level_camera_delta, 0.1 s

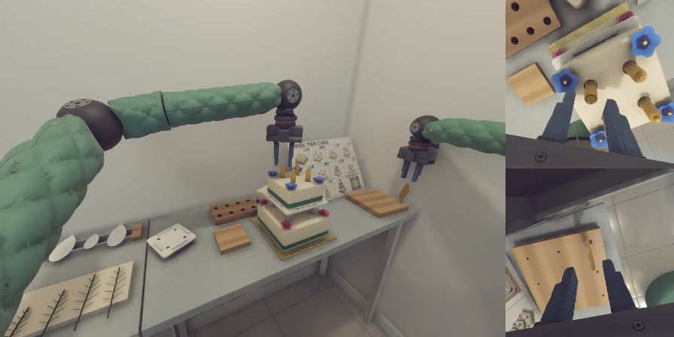R 659 313 728, 0 100 0, 34 0 -94, 30. L 102 201 600, 0 100 0, 96 0 -27, 34. Base. Head 4 20. Camera 467, 0 35 94, 100 0 0

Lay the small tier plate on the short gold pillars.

R500500500 L487453497500502500540 B500500500
